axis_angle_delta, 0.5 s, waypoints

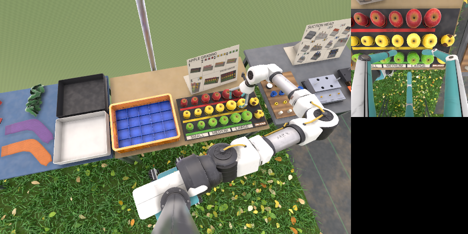R 342 -615 233, 0 0 -100, -67 -74 0, 83, tips 0 -48 200, 42 24 200, -42 24 199. Base. Camera 25 -35 1253, 33 -13 -93, -39 -92 -1

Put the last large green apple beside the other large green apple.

done
